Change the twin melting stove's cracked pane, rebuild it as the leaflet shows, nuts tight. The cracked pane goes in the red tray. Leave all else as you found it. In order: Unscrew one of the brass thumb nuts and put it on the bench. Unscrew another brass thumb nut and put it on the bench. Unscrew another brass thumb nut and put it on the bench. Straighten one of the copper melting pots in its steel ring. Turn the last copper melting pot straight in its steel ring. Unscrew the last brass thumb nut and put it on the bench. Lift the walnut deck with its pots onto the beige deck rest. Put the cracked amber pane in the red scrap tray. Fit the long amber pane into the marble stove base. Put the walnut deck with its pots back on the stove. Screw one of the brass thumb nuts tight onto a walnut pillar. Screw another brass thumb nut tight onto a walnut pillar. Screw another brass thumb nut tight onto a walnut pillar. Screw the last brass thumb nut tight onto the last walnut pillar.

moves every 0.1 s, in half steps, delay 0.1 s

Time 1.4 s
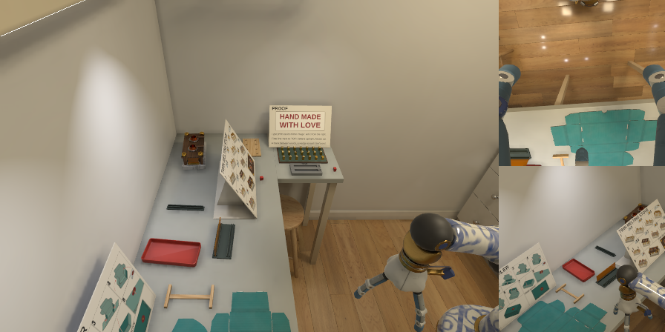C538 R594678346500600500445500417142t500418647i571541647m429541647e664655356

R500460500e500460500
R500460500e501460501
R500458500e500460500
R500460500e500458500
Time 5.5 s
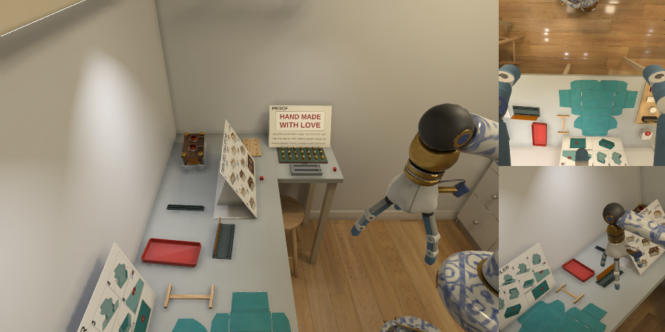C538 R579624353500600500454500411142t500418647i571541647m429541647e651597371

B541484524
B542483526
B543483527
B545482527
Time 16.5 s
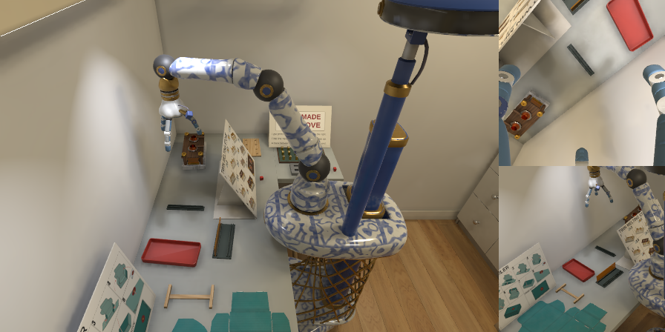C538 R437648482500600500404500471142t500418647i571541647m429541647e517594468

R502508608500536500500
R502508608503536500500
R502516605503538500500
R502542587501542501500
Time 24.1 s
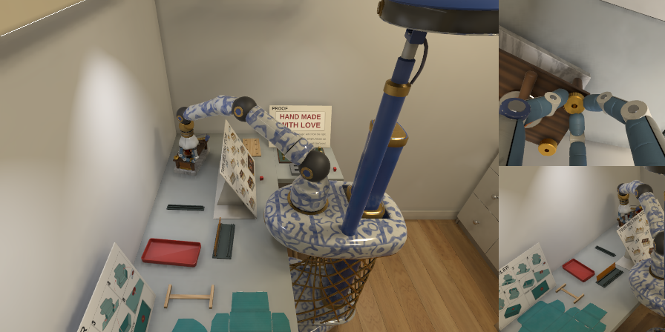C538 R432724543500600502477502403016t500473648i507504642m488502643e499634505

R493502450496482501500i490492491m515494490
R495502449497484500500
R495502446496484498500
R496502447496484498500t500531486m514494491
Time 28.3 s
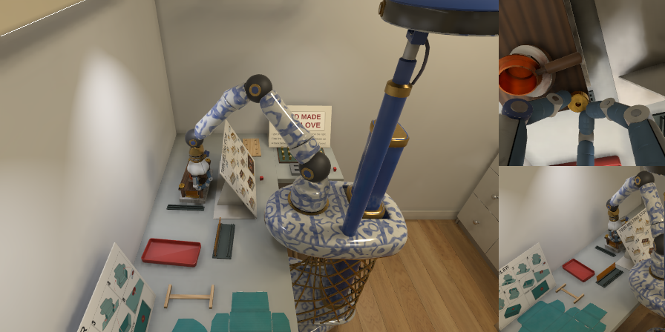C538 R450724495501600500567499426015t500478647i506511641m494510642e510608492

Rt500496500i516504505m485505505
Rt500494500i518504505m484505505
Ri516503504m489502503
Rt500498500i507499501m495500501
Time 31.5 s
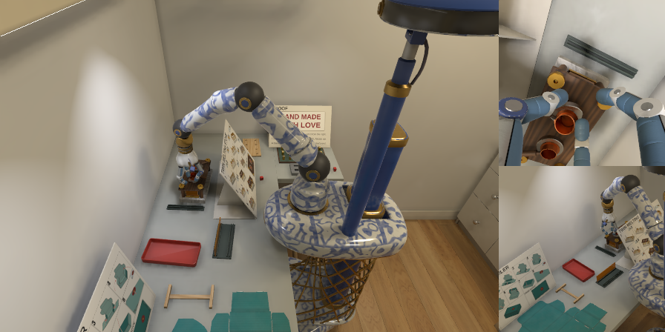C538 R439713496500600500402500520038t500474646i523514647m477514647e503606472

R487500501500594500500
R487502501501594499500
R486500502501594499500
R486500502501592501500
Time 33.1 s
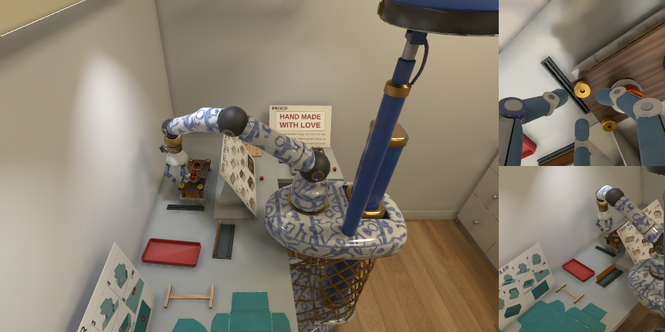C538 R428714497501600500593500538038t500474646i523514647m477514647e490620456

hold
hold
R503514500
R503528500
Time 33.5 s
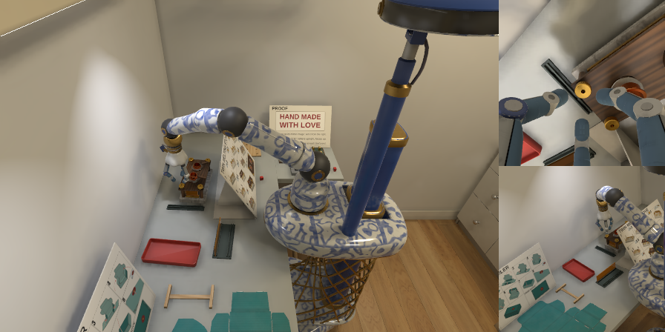C538 R428714497500600500594500534038t500474646i523514647m477514647e490620455

R501534501501500501500
R500532500
R500528500
R500524500
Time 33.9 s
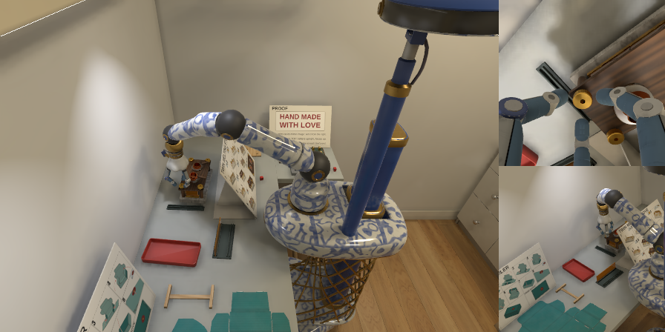C538 R428721497500600500594500534038t500474646i523514647m477514647e489623455

R500518500
R500512500
R501508501
hold
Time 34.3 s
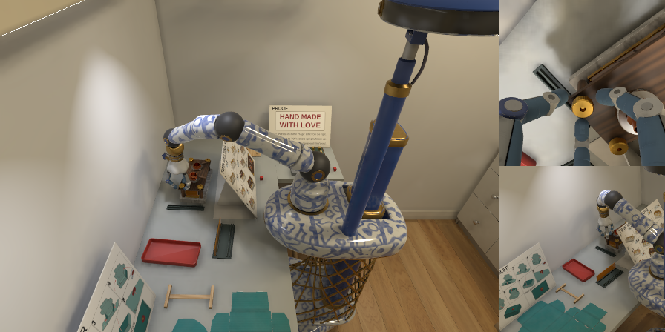C538 R428725497500600500594500535037t500474646i523513647m477513647e488624456

Rm501500500
hold
R500504500
R500502500i499500500
R500498500t500502500i497499500m503499500
Rt500508500i493496500m507496500
R500498500t500512500i490494500m510494500
Rt500501499i498499499m502499499
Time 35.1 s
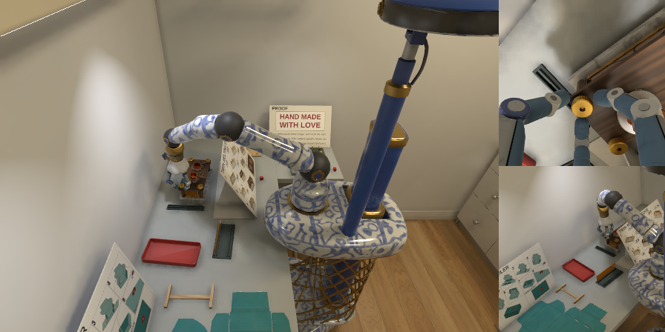C538 R428724497500600500594500535029t500478647i519511647m480511647e488624456

Rt500505498i492495497m508495497
Rt500509496i487492493m513493493
Rt500513495i483490491m517490491
hold
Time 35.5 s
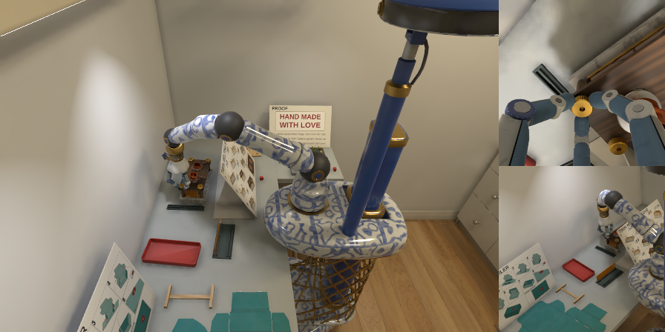C538 R428724497500600500594500535019t500483646i516509646m485509646e488624456

hold
R500498500
R500498500500496500500i484492492m515491492
R500498500500476500500
R500498500500452500500
R500498500500424500500
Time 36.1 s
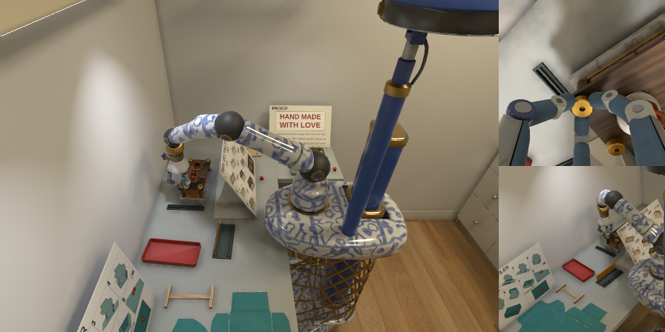C538 R428724497500600500591500542019t500483646i515509646m484508646e488624456

R501498499500402500500
R501498499499394501500i486490492m517494491
R501498499497392500500
R500498500500392500500
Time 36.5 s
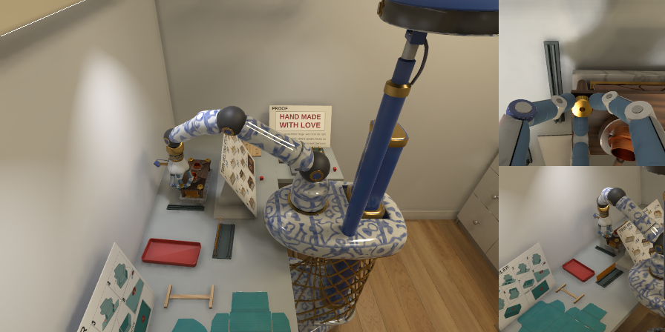C538 R428724497500600500544500590019t500483646i514510646m484508646e490621461

R500498500500392500500
R500498500500392500500
R500498500500392500500
R500498500500392500500
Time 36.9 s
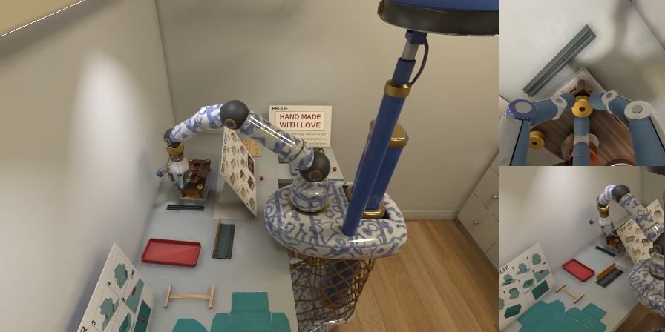C538 R428724497500600500463500593019t500483646i515509646m484508646e491619467

R500498500497390500500
R500498500497392500500
R500498500500392500500
R499498499500392500500
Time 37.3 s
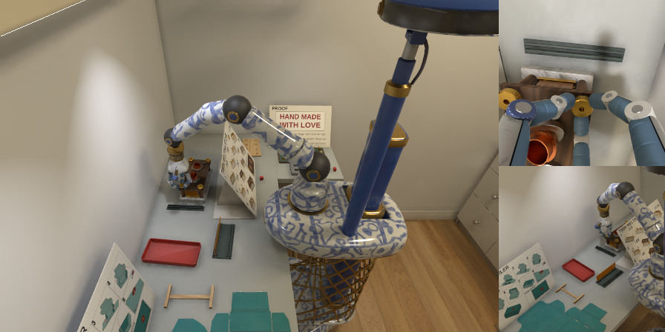C538 R428724497500600500406500535019t500483646i515509646m484508646e493618474

R499498499500392500500
R499498499499392501500
R499498499499392501500
R499498499500392500500i487490492m516495492
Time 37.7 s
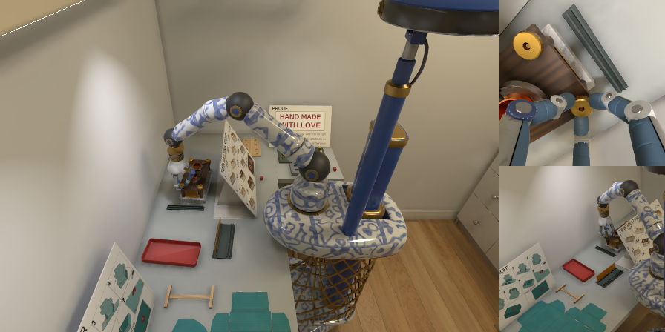C538 R428724497500600500411500455019t500483646i515509646m484508646e495618480

R499498499500392500500
R499498499500392500500
R499498499500390500500
R499498499499390501500i485492491
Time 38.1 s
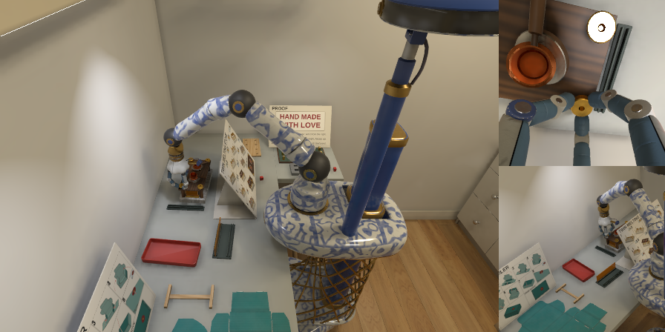C538 R428724497500600500473500404019t500482646i516508646m485509646e497619486

R501498499499396501500
R501498499500416500500
R499498499500440500500t500511494i484492491m514493492
R499498499500468500500
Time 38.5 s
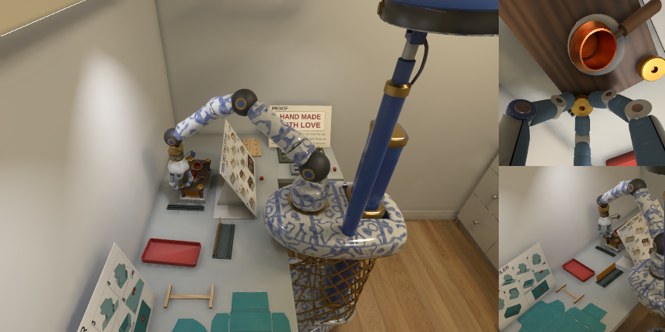C538 R428724497500600500547500412019t500482646i516508646m486509646e499621492

hold
hold
R501498499499500501500t500508497i488494494m510494495
Rt500503499i496498498m504498498
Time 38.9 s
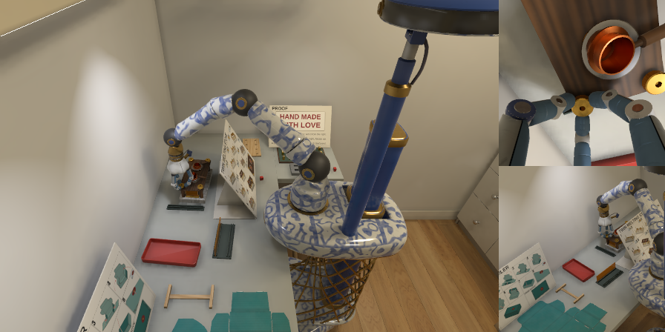C538 R428724497500600500559500419019t500483645i516508646m486509646e499622493

Rt500499500i501500500m500501500
Ri501501500m499501500
Rt500499500i501501500m499501500
Rt500498500i502501500m498501500
Rt500497500i502502500m498502500
R500500500t500497499
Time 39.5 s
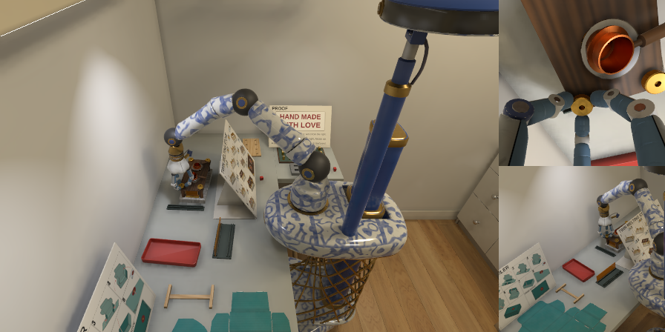C538 R428724497500600500559500420024t500480646i518509647m484510646e499621493

Rt500499500i502501500m498501500
Rt500499500i501501500m497501500
R500500500500504500500t500499501i501501500
R500498500500524500500t500498501
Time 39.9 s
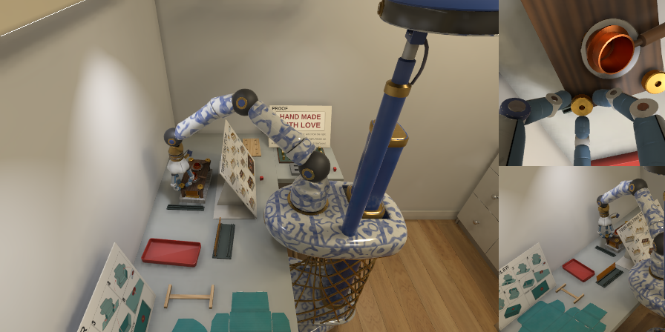C538 R428724497500600500559500419030t500477646i520511647m481512646e499621493

R501496501500548500500
R503496503501576499500
R501498501501596499500
R500498500500606500500
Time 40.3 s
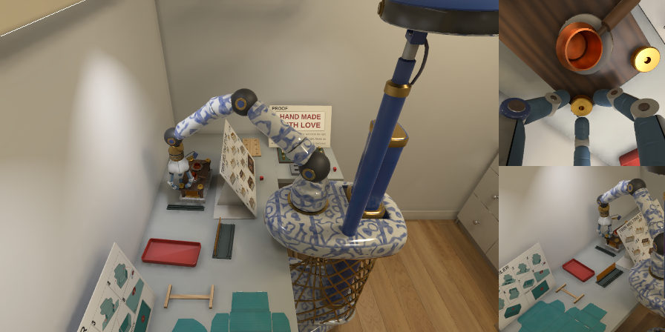C538 R429724497500600500518500402032t500476647i521512647m480512646e499620491

R500500500500608500500
R500500500500608500500
R500500500500608500500
R500500500500608500500
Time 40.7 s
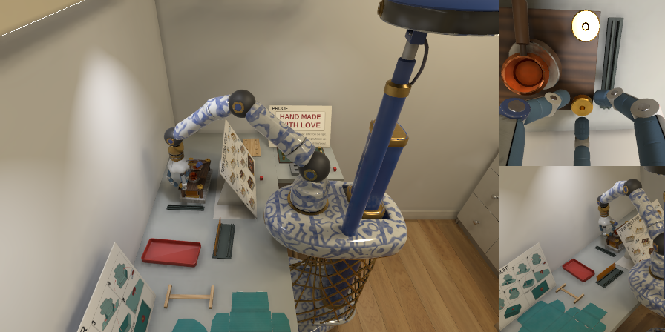C538 R428724497500600500440500420032t500476647i521512647m479512646e497618484

R500500500500608500500
R500498500500608500500
R500498500499608499500
R500500500499608499500
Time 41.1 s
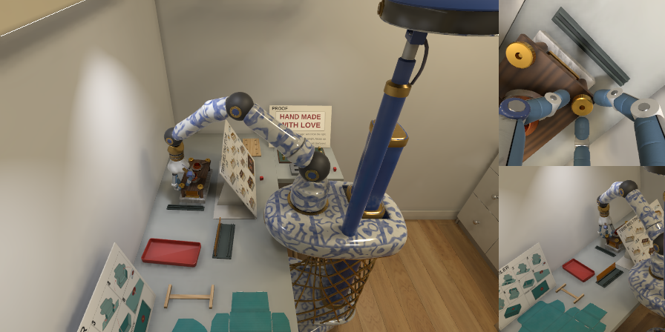C538 R428724497500600500400500491032t500476647i521512647m479512646e495618478

R501502501501608499500
R500500500501608499500
R500498500500608500500
R500500500500608500500
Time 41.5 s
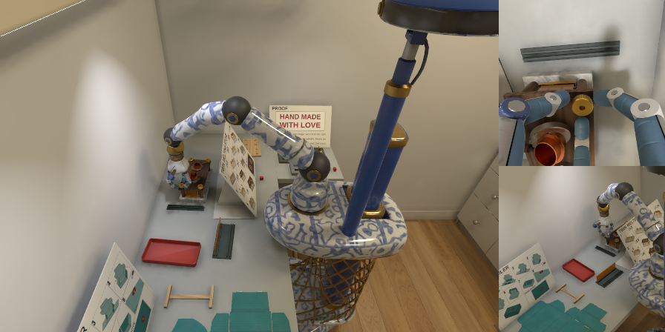C538 R428724497500600500426500568032t500476647i521512647m479512646e493619472

R501500501500608500500
R500500500501608501500
R500500500501608499500m499500501
R500500500501608499500
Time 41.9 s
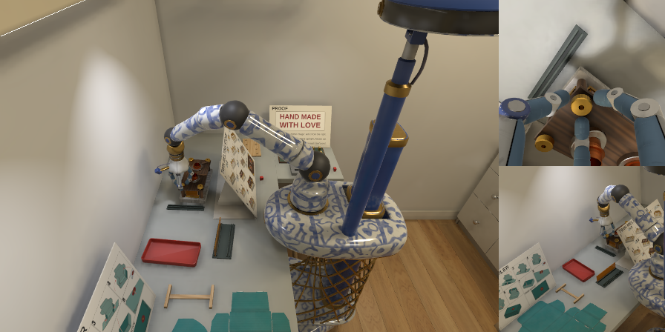C538 R428724497500600500500500600032t500476647i521512647m480512646e491620466

R500500500500608500500
R500500500500608500500
R501500501501604499500
R500500500501584499500
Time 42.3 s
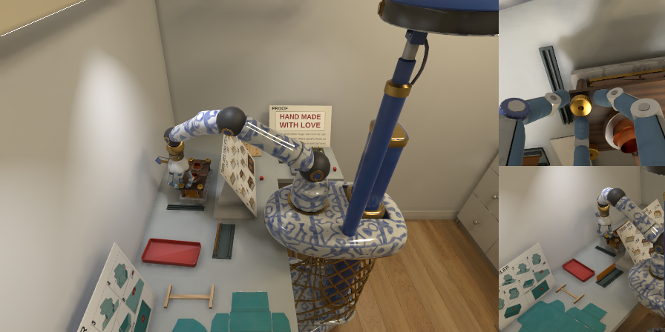C538 R428724497500600500574500567033t500476647i521512647m479512647e489622460

R501502499501560501500t500503500i497499500m503498500
R500502500500532500500t500509500i496498500m505497500
R500500500500510500500t500505500i496498500m505497500
Rt500505500i496497500m505497500
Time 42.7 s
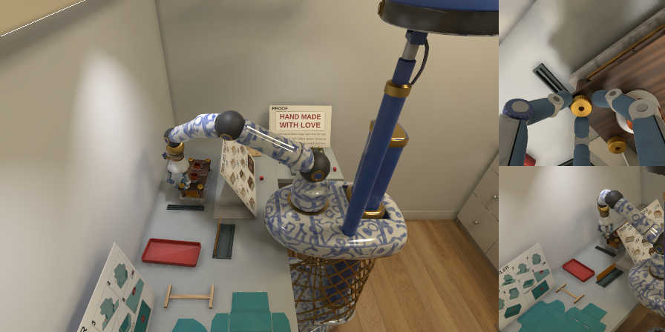C538 R428724497500600500594500534025t500481647i518511647m482510647e488624456

Rt500500499i496497500m505497500
Ri496497500m501500499
Rt500504498i497499498m505498497
Rt500508497i494497496m509495495
Rt500510497i491495495m512494495
Rm511494495
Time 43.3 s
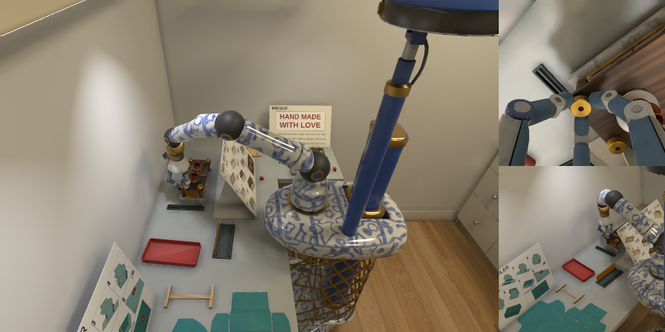C538 R428724497500600500594500535021t500481646i515509646m484509647e488624456

R501498501500496500500
R501498501500476500500
R500500500500452500500t500509496
R500500500500424500500i491494495m512494494
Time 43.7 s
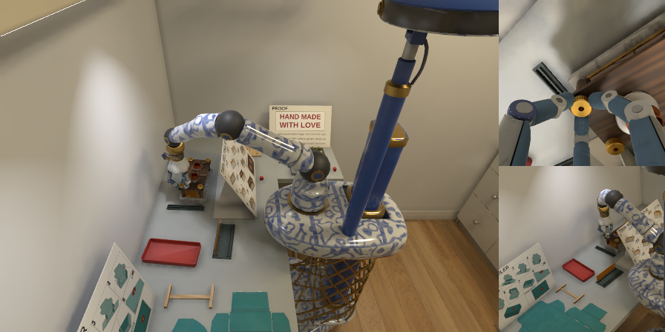C538 R428724497500600500591500542020t500482647i515509646m484509647e488623457

R500500500500402500500t500510496i490494495m512493494
R501498501500394500500
R501498501500392500500
R500500500500392500500
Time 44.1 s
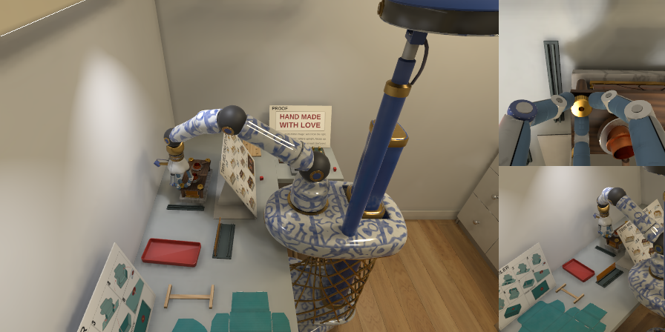C538 R428724497500600500544500590019t500482647i515509646m484509647e490621462

R500500500500392500500
R501498501500392500500
R501498501499392499500
R501500501499392499500
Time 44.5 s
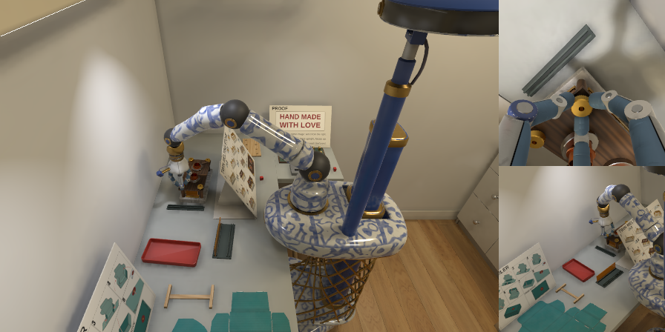C538 R428724497500600501463499593019t500482647i515509646m485509647e492619468

R500500500499392501500
R500498500499392501500
R500500500500392500500
R500500500500392500500
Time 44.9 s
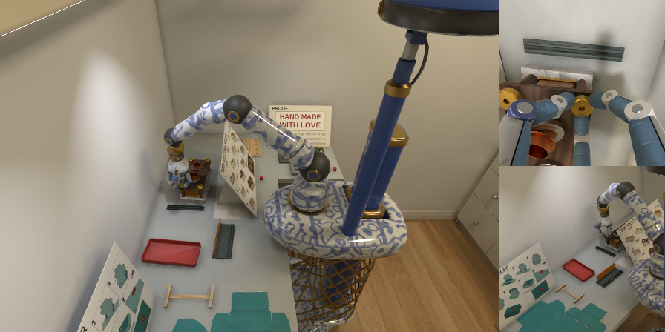C538 R428724497500600500406500535019t500482647i515509646m485509647e494618474

R501498501500392500500
R500500500500392500500
R500500500500392500500
R500498500500392500500
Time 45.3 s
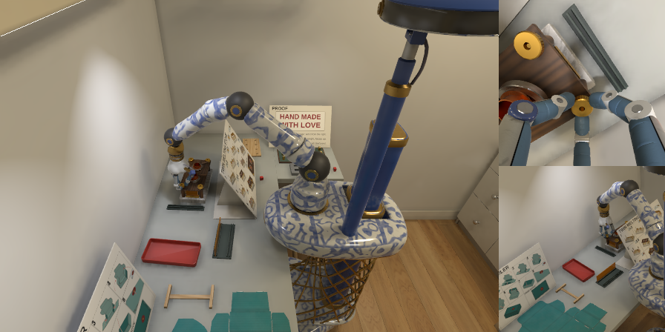C538 R428724497500600500411500455019t500482647i515509646m485509647e495618480

R500500500500392500500
R500500500500390500500
R500498500500392500500
R500500500500392500500
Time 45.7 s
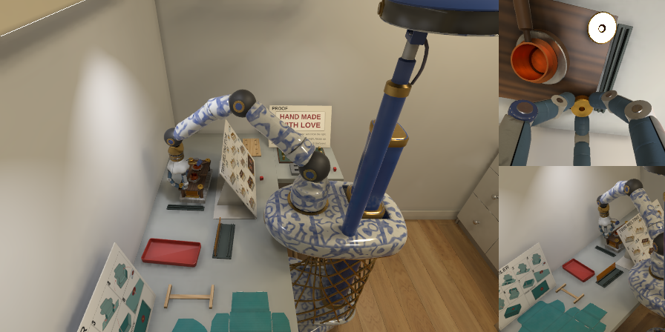C538 R428724497500600501474500403019t500483647i515509646m485509647e497619487

R500500500500396500500
R500498500499414501500
R500500500499438501500
R500500500500468500500
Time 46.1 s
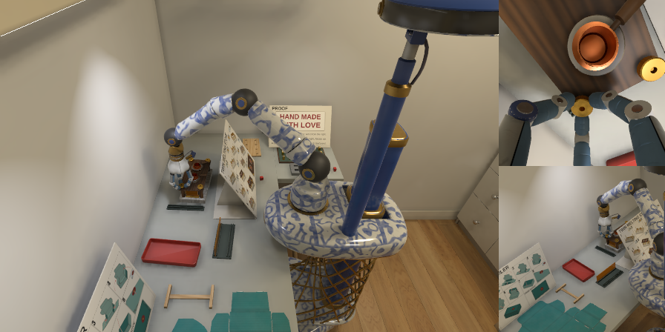C538 R428724497500600500547500412019t500483647i515509646m485509647e499621493

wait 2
R500498500500500500500t500507497i492494496m508494496
Rt500502499i497498499m503498499
Rt500499500i501500500m499500500
R500500500t500499500i501501500m499501500
Rt500498500i502501500m499501500
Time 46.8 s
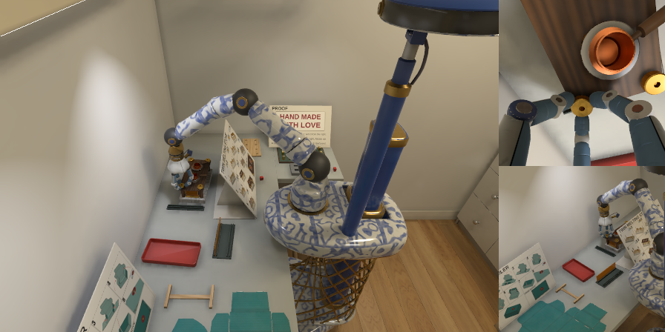C538 R428724497500600500559500419023t500481647i517510647m483510647e499621494

Rt500498500i502501500m498501500
Rt500494500i505503500m495502500
Rt500495500i504502500
Rm497501500
Ri501500500
R500498500500504500500m500500499
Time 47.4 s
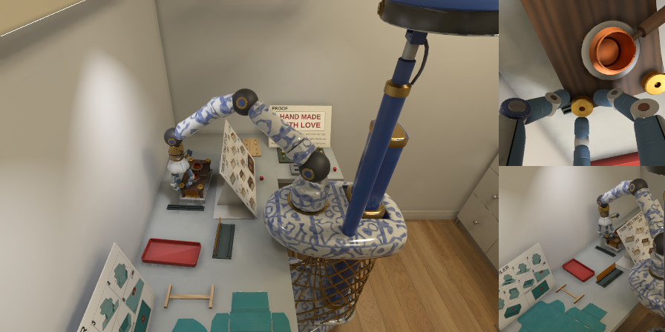C538 R428724497500600500559500419033t500475647i521512647m479512647e499621494

R500498500500524500500
R500496500500548500500
R500496500500574500500
R500498500500598500500
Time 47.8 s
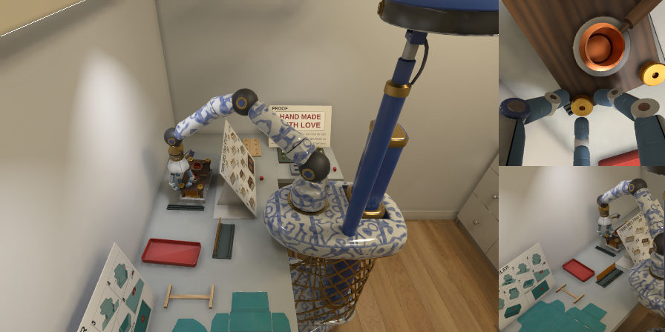C538 R428724497500600500543500410033t500475647i521512647m479512646e499621492

R501500499500608500500
R501500499499608499500
R500500500499608499500
R499500501500608500500
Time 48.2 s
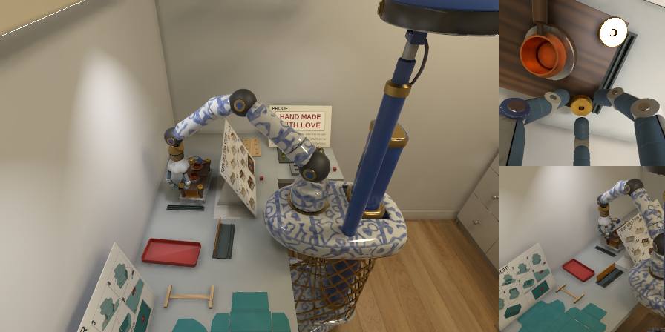C538 R429724497500600500467500406033t500475647i521512647m479512646e497619486

R500498500501608499500
R500498500501608499500
R500500500500608500500
R501500501500608500500
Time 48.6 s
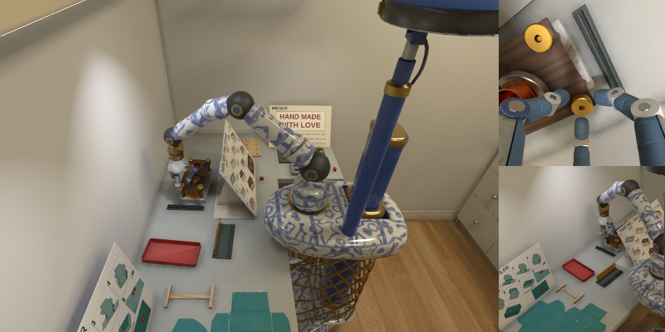C538 R428724497500600500408500461033t500475647i521512647m479512646e495618480

R501500501500606500500
R500500500500608500500
R500500500500608500500
R500500500500608500500
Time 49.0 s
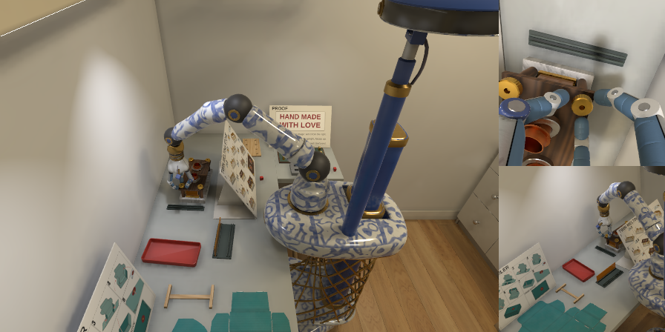C538 R428724497500600500409500542033t500475647i521512647m479512646e494618474

R500500500501608499500
R500500500501608499500
R500500500500608500500
R500500500500608500500
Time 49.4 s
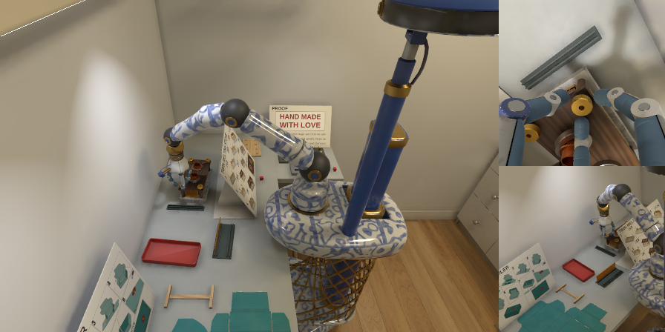C538 R428724497500600500470500595033t500475647i521512647m479512646e491619467

R501500499500608500500
R501500499500608500500
R501498501501608499500
R500500503501604499500
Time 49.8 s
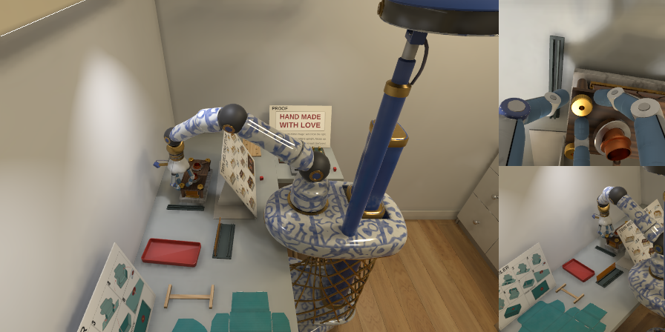C538 R428724497500600499550501586033t500475647i521512647m479512646e490621462

R500502500501584501500
R500502500501560501500t500504499i497499499m502499500
R500502500500532500500t500506499i495497499m507496500
Ri495498500m509495500
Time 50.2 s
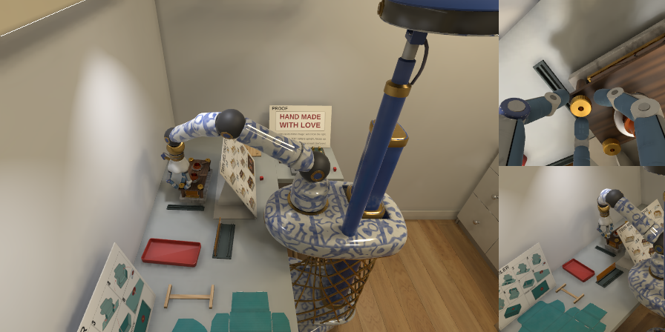C538 R428724497499600500592501539033t500476647i521512647m479512646e488623457

Rt500505500i496498500m504498500
Rt500504500i496498500m500500499
Rt500499500i496497500m499501499
Rt500501499i498499499m504498498
